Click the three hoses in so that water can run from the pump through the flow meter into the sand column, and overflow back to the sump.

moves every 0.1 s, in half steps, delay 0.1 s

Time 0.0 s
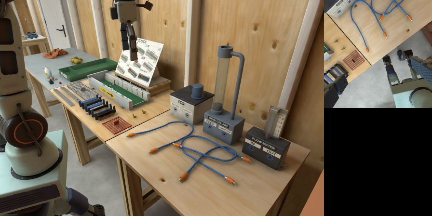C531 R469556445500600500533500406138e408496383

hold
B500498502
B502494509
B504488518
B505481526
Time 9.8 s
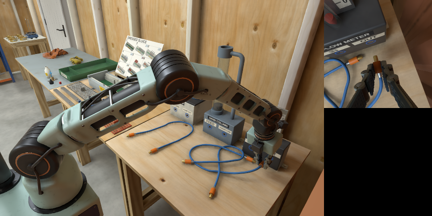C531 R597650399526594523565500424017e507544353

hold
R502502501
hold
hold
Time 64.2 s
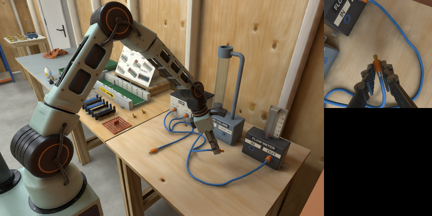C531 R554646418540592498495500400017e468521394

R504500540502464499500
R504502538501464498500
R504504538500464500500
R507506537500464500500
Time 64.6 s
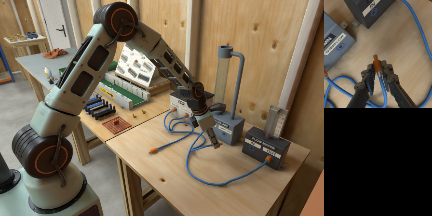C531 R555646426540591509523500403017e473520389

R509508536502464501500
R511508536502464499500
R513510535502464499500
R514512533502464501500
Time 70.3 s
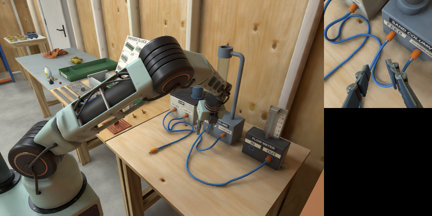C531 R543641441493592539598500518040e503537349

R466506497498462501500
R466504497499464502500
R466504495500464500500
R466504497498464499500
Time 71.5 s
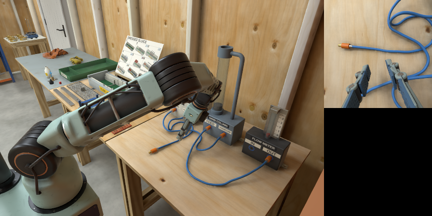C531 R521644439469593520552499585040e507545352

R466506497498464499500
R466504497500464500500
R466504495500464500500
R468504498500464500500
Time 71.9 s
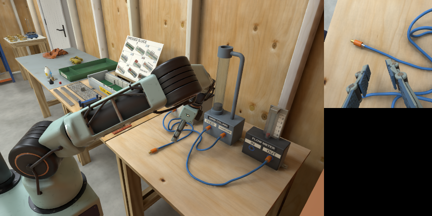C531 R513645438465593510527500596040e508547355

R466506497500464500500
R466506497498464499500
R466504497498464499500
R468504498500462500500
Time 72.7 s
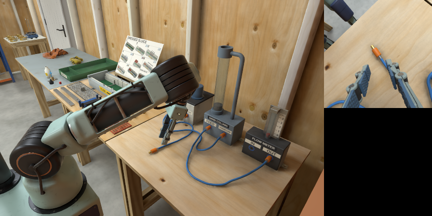C531 R498648436467594490471500596040e507548364

R472504497500470500500
R476502498500474500500e499504510
R482502499500480500500e502508509
R488502499500486500500
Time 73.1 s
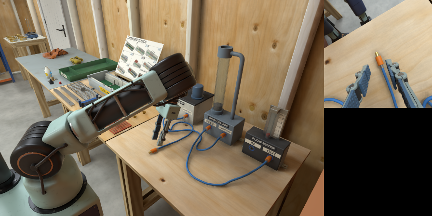C531 R492648436470594483451500587040e507549367

R492502498500492500500
hold
hold
hold
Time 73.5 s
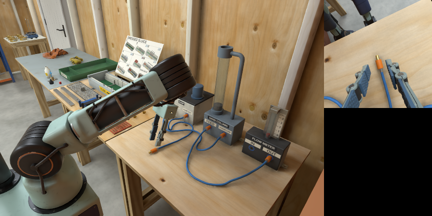C531 R491649436471594482446500584040e506549367

R498520499500498500500
R497540497500496500500
R499548498500496500500
R501544498
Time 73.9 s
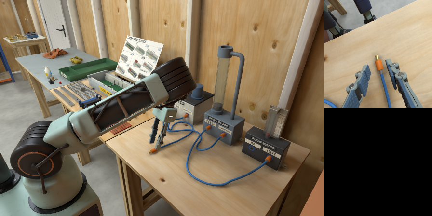C531 R491656435472594481445500583040e508552369

R500534500
R500524500
R498512499
hold
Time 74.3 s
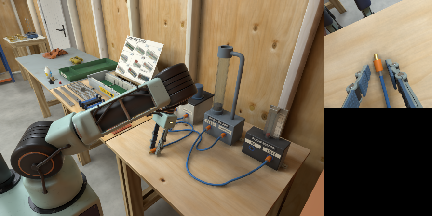C531 R491661435472594481445500583040e508555370

hold
R500502500500500500460
hold
hold
hold
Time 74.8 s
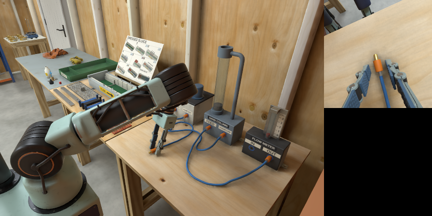C531 R491661435472594481445500583028e508555370

hold
hold
hold
hold
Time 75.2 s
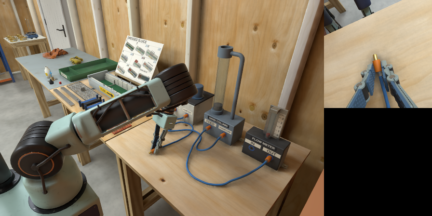C531 R491661435472594481445500583017e508555370

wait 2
R500482500500504500500
R500462500500512500500
R501450496500522500500
R505446491500532500500
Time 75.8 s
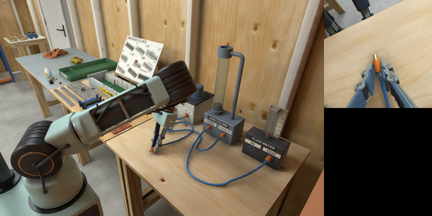C531 R491656435471594483450500587017e507550367

R512452478499536502500
R521460468499536502500e497472441
R525472459499536502500
R527484453499538502500
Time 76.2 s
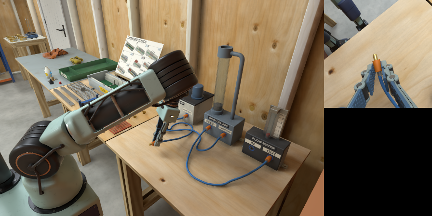C531 R494646430467594492475500597017e506543354

R529492454500536500500
R529498452498536499500
R530500450498536501500
R530500450499536502500
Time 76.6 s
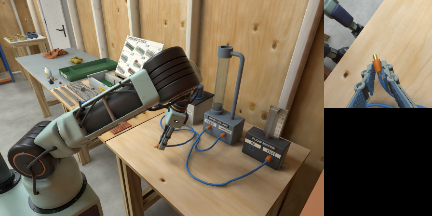C531 R500645419466594501503500600017e504538342

R532500449500536500500
R530498450500536500500
R529498452500536500500
R532500451498538499500
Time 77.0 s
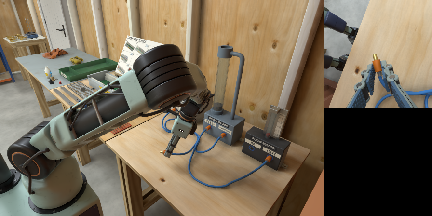C531 R507644408467594511530500595017e499534330

R532500451498536499500
R530500450500536500500e478490451
R530500450500536500500
R531500452500536500500
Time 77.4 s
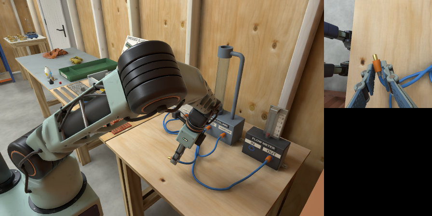C531 R514645397471594519556500583017e494531319

R533500455500536500500
R539500456500536500500
R545500464500536500500
R552500477500538500500
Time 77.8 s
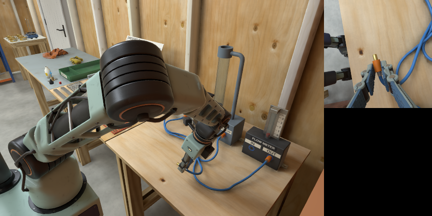C531 R522644387477594527576500565017e490529313

R556500492498538499500
R559500505498536499500
R556502517499536498500
R553502525501538498500
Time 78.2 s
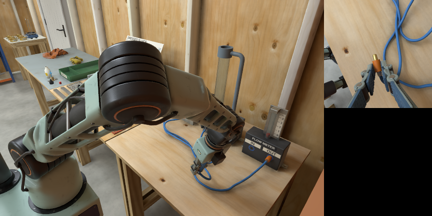C531 R534645387485594532591501541017e491530316

R553502525501536498500
R555500527501536498500
R553500527501536498500
R553500527498538499500
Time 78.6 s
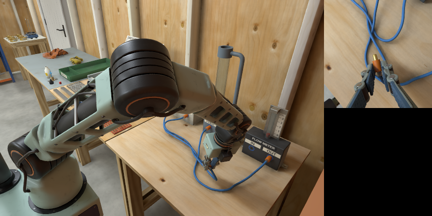C531 R546645393495594535599500514017e494530322

R553502527498538499500
R553502527501536498500
R553500527501536498500
R553500527501536498500
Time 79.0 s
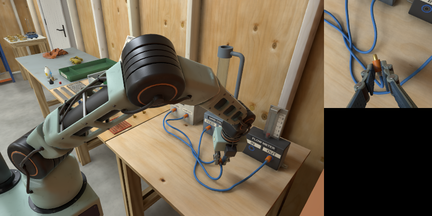C531 R558645398505594535599500486017e497531331

R552502529501536498500
R553502527501538498500
R551504526498536499500
R552504529499536498500
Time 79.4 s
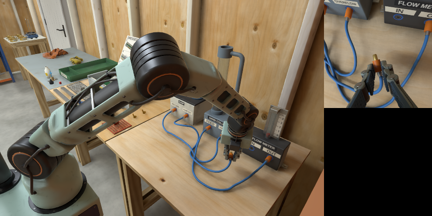C531 R569646404514593533591500459017e500532341

R550508530501538498500
R546510529501536498500
R541514525499532498500
R533516523499526498500
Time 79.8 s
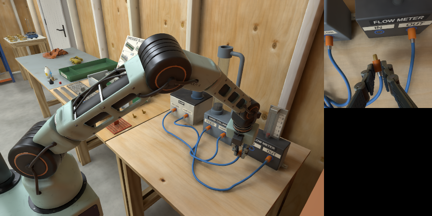C531 R580647411522593528577501436017e502535353

R524514519501520498500
R517510513501512498500
R509506506500506500500
R501502502500502500500
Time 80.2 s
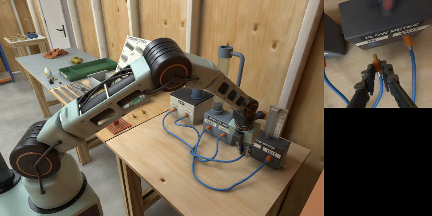C531 R585650415526593524567500426017e503538359

hold
hold
R511500505
R520502510
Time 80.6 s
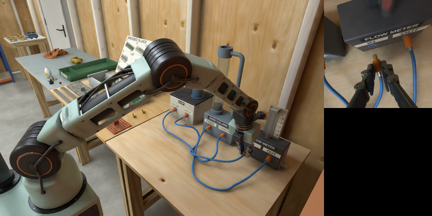C531 R585650415527593524567500426017e503539360

R519502513
R515500512
R513498512
R513500512
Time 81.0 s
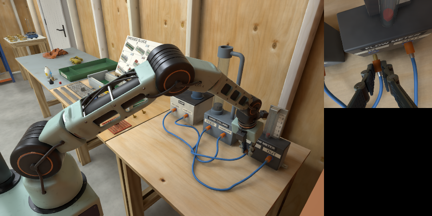C531 R589650417526593524567500426017e505543362

R515502514
R517500515
R521498516
R521498516
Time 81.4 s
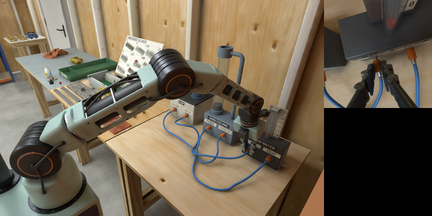C531 R591651420525594523567500426017e506546364

R524500519501500496500
R527500522
R522500518
R524500519
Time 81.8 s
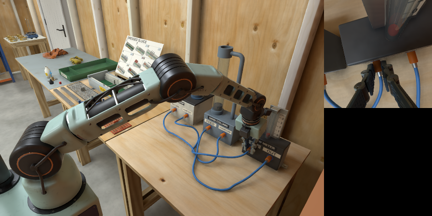C531 R592651421524595522567500426017e507549365

hold
hold
R514498510
R506498502
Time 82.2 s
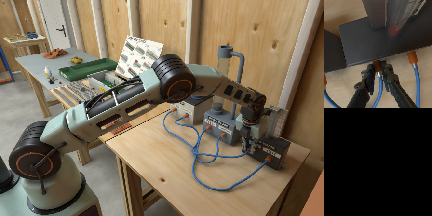C531 R592651421524595522567500426017e507548365

R501498498
R497498495
hold
hold
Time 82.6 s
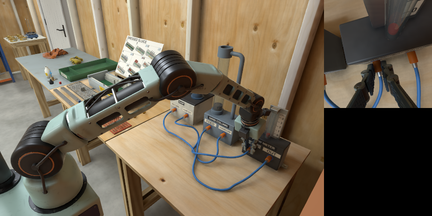C531 R592651421526593524567500426017e506546364

R499498498500500500533
R501498498
R501496498
R500494500
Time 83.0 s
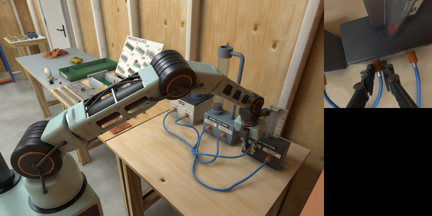C531 R592651420527593524567500426029e506546364

R493480494e495486486
R483460487
R468442479
R454430477
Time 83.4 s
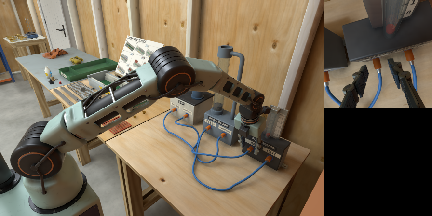C531 R590644418527593524567500426050e502538360

R442432478499500502500
R432438482
R428444483
R426446482
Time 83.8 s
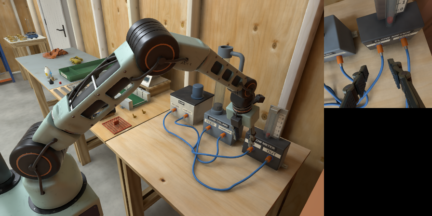C531 R576630414527593524567499426050e490521355

R433452486
R445460489
R458470493
R471480494
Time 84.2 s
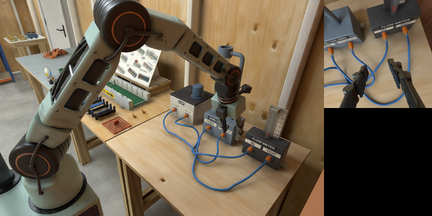C531 R563620411527593524567499426050e479511352

R485492496
R496498499
hold
hold
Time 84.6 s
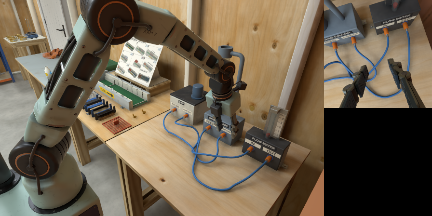C531 R560618410526594524567500426050e477510352

hold
hold
hold
hold
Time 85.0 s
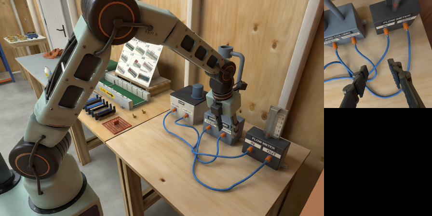C531 R560618410526594524567500426050e477510352

hold
hold
hold
hold
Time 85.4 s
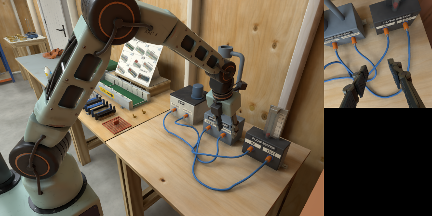C531 R560618410526594524567500426050e477510352

done
